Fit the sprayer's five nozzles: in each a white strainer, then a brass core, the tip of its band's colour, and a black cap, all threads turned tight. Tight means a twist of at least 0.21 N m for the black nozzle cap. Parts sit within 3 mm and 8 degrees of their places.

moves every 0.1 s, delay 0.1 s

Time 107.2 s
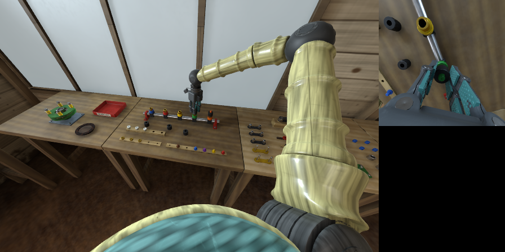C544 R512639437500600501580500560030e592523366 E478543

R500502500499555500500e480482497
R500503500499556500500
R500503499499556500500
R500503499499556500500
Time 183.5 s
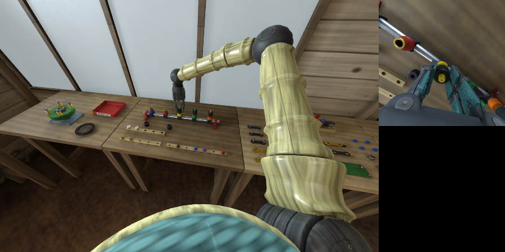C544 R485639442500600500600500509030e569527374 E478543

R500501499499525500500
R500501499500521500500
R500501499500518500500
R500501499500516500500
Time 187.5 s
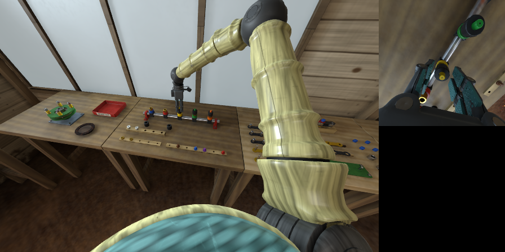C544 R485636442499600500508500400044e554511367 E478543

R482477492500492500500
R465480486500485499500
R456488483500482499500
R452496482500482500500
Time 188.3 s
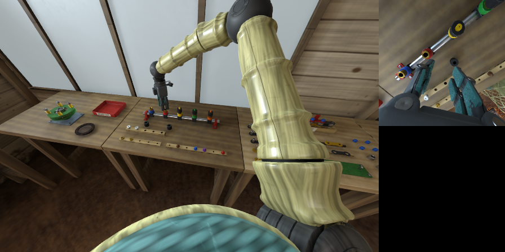C544 R457627432500600500546500411044e540510366 E478543

R454512482500482500500
R456514483500482501500
R457516484500482501500
R457519484501482500500
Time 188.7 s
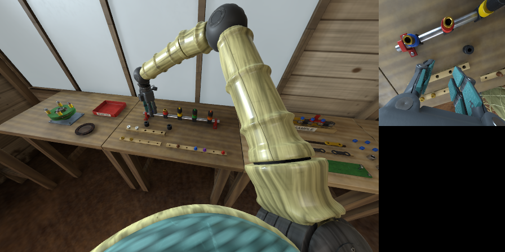C544 R437632424500600500569500428044e527516368 E478543

R458523484501482500500
R461525485500482501500
R470525489500482501500
R478524492500482501500
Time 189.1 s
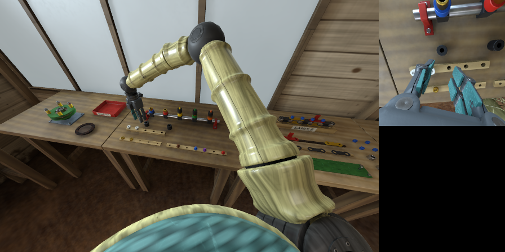C544 R419642418500600500586500449044e514526369 E478543

R486519494500482500500
R492513496500483500500
R497507499501487501500
R499503500500492501500e499501500
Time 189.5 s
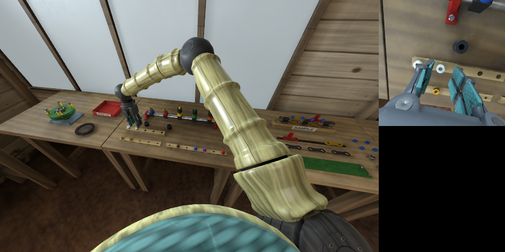C544 R412650415501600500597499475044e509535370 E478543

R500501500
hold
hold
hold
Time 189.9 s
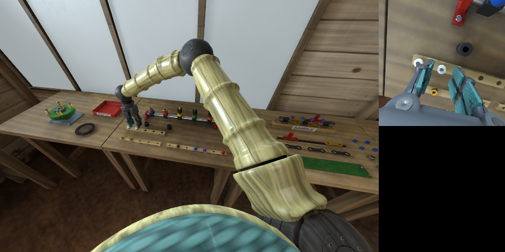C544 R412651415500600500598500482044e508535370 E478543

hold
hold
R500503500
R500506500
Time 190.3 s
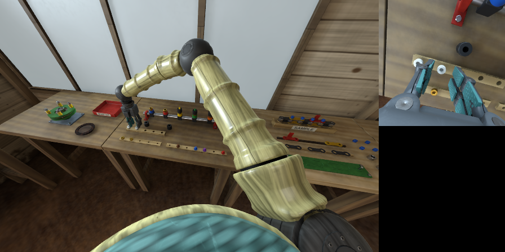C544 R412651415500600500598500481044e508535370 E478543

R500510500
R500511500
R500509500
R500504500
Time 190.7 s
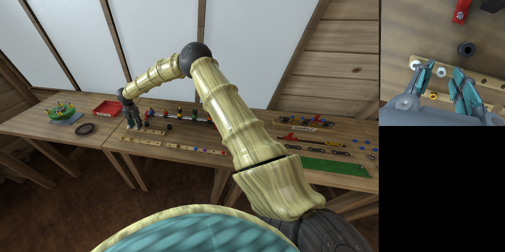C544 R412656415500600500598500481044e507537371 E478543

hold
R500500500501500500470
hold
hold
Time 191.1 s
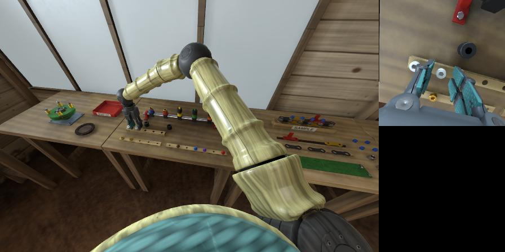C544 R412656415500600501598500481038e507538371 E478543

R500500499
hold
hold
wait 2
R500496500
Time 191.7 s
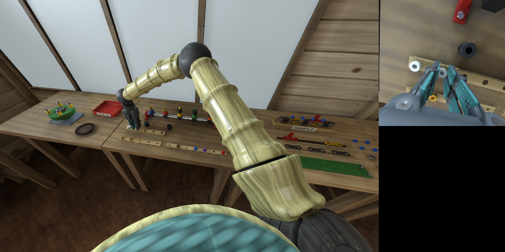C544 R412656415500600501598500481019e507538371 E478543

R500490500
R500482499
R501474500
R508464506
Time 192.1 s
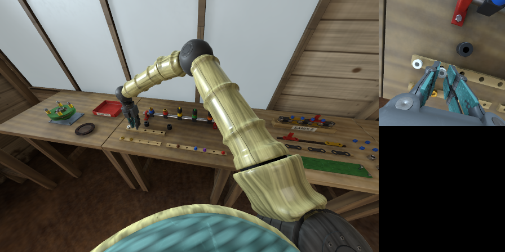C544 R412651415500600501598500481019e508535370 E478543

R517458511
R525459517
R532465521
R535473525
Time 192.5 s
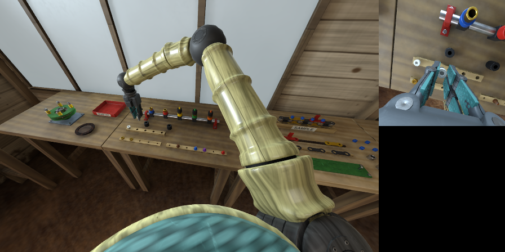C544 R420634421500600501598501481019e517527370 E478543

R538478527
R540484528
R541489528
R541494529
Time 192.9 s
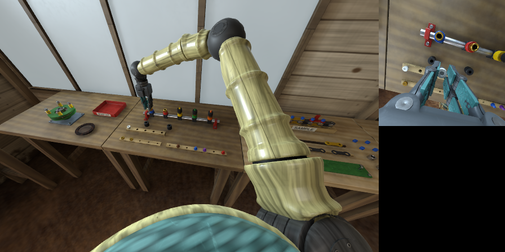C544 R437625433500600500598500481019e531523372 E478543

R540498529e525503504
R535504525e519505504
R527508519e515506504
R518510512e509507504
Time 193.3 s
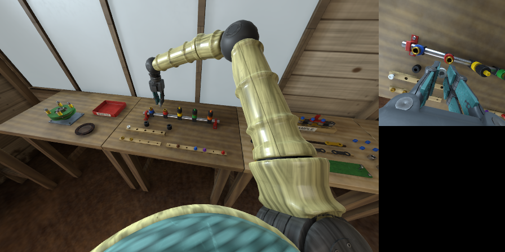C544 R454625444500600500598500481019e542524373 E478543

R510509507e505506503
R505506503e502504502
R502502501500499500500e500501501
hold
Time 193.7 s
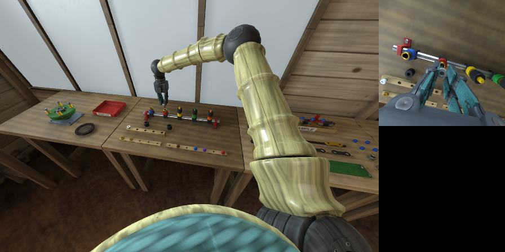C544 R458629447500600500598500481019e545527375 E478543

R499500500500500500500
hold
hold
hold
R500503500
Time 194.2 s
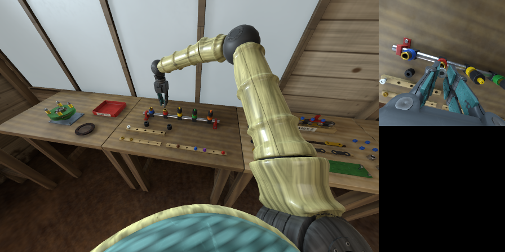C544 R458629447500600500598500482019e545527375 E478543

R500508500
R500511500
R500512500
R500513500
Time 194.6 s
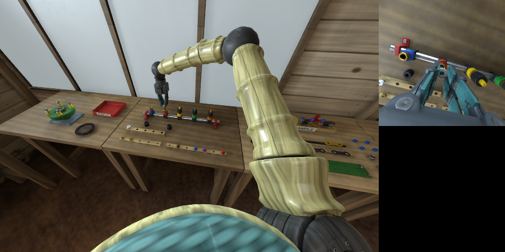C544 R458632447500600500598500482019e544529375 E478543

R500514500
R500513500
R500510500
R500506500
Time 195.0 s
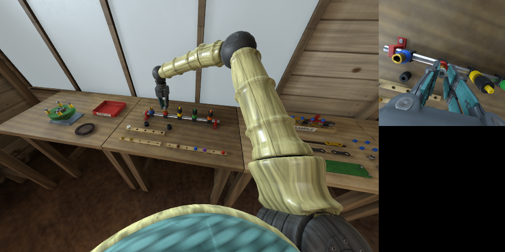C544 R458638447500600500598500482019e544532377 E478543

R500505500
hold
hold
hold
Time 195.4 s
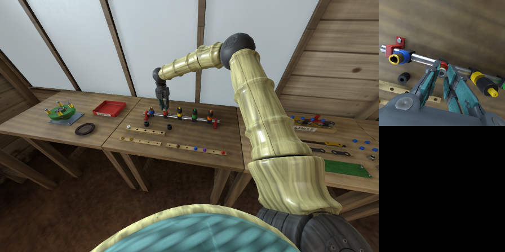C544 R458640447500600500598500482019e543533377 E478543

R500500500500500500525
hold
R500499500
R499497500
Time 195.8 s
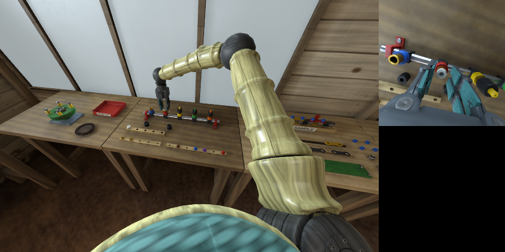C544 R458640447500600500598500482044e543533377 E478543

R499493500
R498490498
R492486490
R483484480
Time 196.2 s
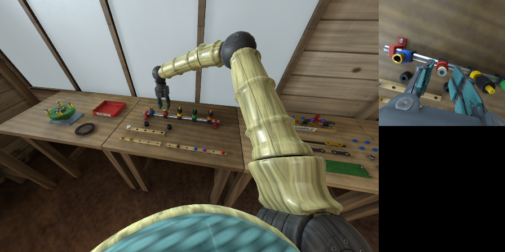C544 R458637447500600500598500482044e544531376 E478543

R474487471
R468492465
R467498464
R467503464
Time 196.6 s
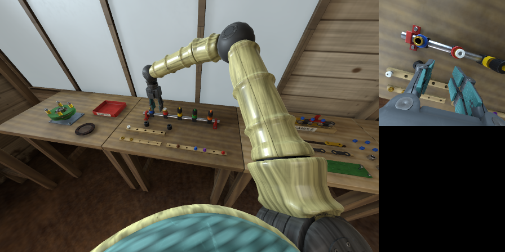C544 R446632434500600500598500482044e539525374 E478543

R468506464
R467508464
R468510465e473495493
R468513465500500500500e471497492
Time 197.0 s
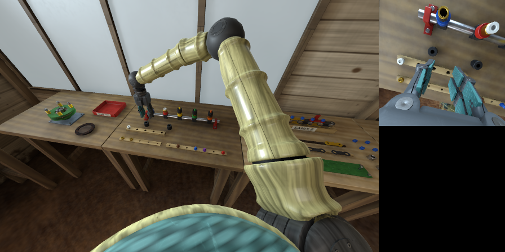C544 R431635418500600500598500482044e530523371 E478543

R469515465
R470518466
R471521469
R472524470
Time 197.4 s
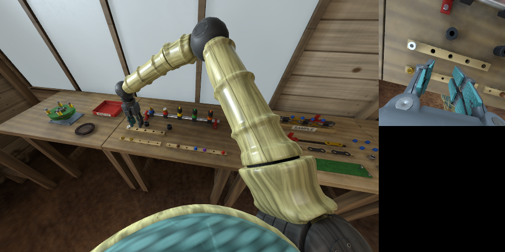C544 R418642404500600500598500482044e517522368 E478543

R477524475
R483522482
R491518489
R495513493
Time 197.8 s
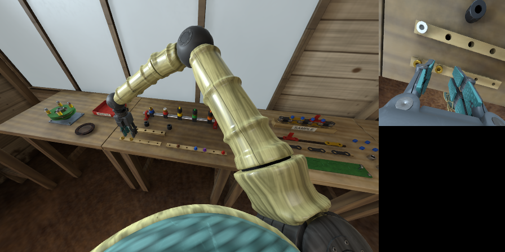C544 R409652394500600500598500482044e507527366 E478543

R498507497
R499503499
hold
R500500500
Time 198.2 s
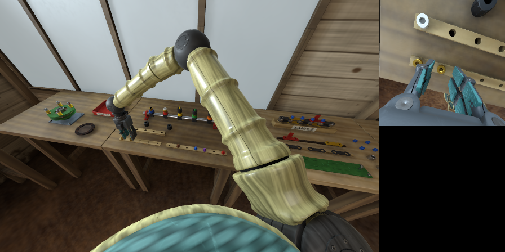C544 R408655393500600500598500482044e504529366 E478543

R500500500
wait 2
R500503500
R499506500
R499510500
R499512500
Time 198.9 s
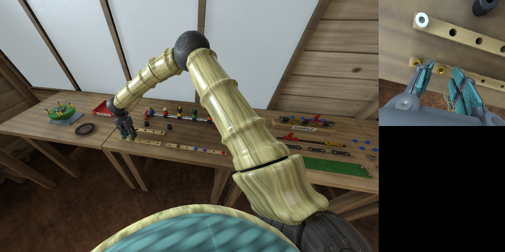C544 R408657393500600500598500482044e504530367 E478543

R500509500
R500505500
hold
hold
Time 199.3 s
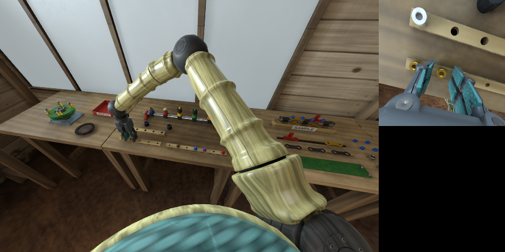C544 R408661393500600500598500482044e503532367 E478543

R500499500500500500470
hold
hold
R500500500
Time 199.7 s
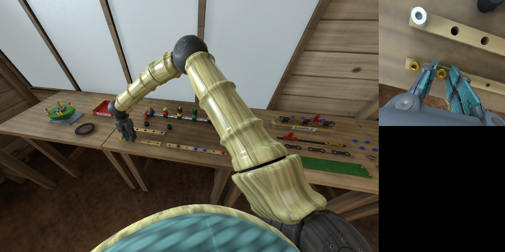C544 R407661393500600500598500482019e503532367 E478543

hold
hold
R500495500
R501488501
R505478505
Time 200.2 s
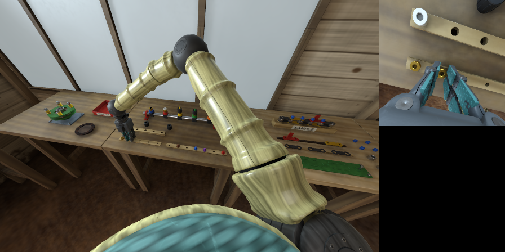C544 R408659393500600500598500482019e503532367 E478543

R510470510
R517465517
R522464523e525481501
R526468527
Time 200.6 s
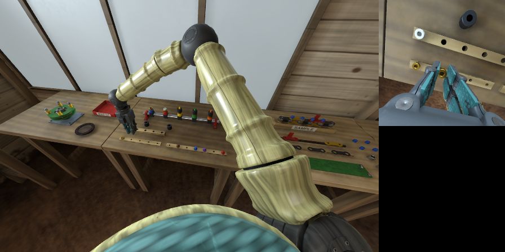C544 R413646399500600500598500482019e510526367 E478543

R528472530
R531478533
R532481535
R533485535
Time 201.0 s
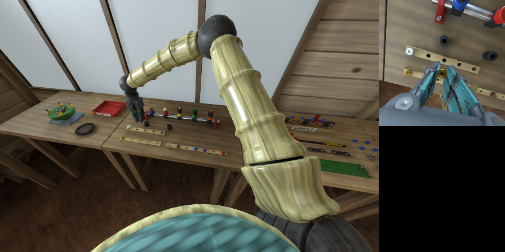C544 R426635413500600500598500482019e523521369 E478543

R533487536
R533491536
R533494537
R534498537
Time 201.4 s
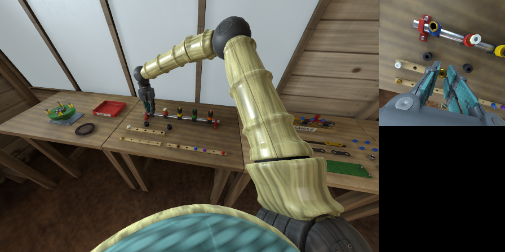C544 R441630428500600500598500482019e534522372 E478543

R533501536
R529505531
R523508524
R515508516
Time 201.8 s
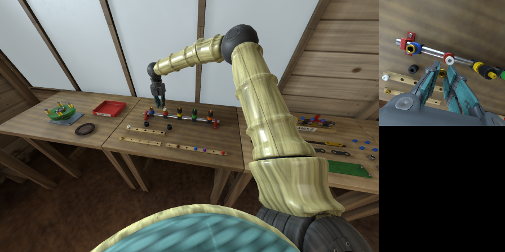C544 R454631443500600500598500482019e543527375 E478543

R508506510
R504505504
R501503501
R500501501
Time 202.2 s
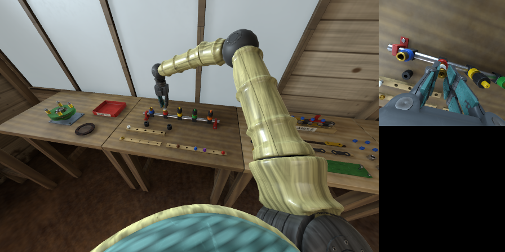C544 R458634447500600500598500482019e545530376 E478543

R500500500
hold
hold
hold
R500503500
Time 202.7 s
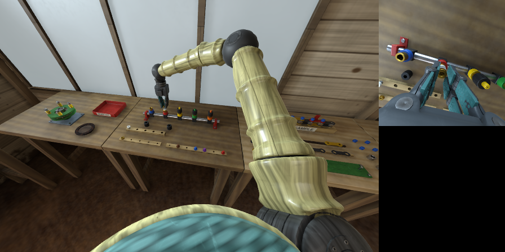C544 R458634447500600500598500482019e545530376 E478543

R500506499
R500507499
R499506500
R499504500
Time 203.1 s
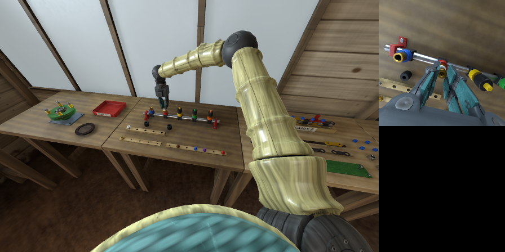C544 R458637447500600500598500482019e545531376 E478543

R500503499
hold
hold
R500500500
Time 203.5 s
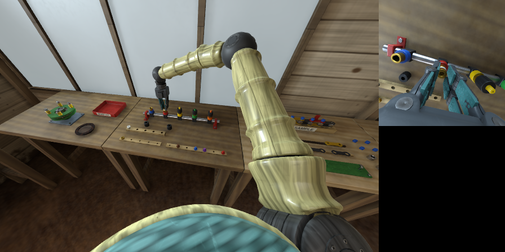C544 R458638447500600500598500482019e544532377 E478543

hold
hold
R499500500500500500525e497498499
R499499500
hold
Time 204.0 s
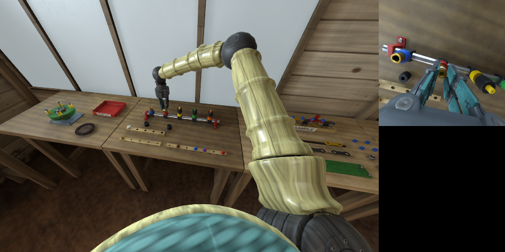C544 R458638447500600500598500482022e544532377 E478543

R500497499
R500494499
R502489498
R511485490
